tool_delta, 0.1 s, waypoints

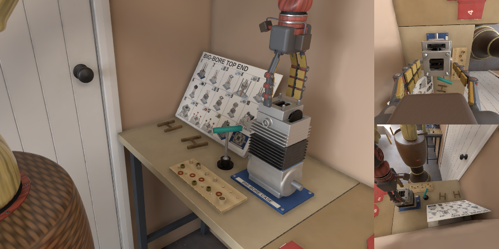R 245 284 749, 0 100 0, -81 1 -59, 93. Base. Camera 562, 0 44 90, 100 0 0

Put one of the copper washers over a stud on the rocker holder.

R481520467498500479460 B500500500
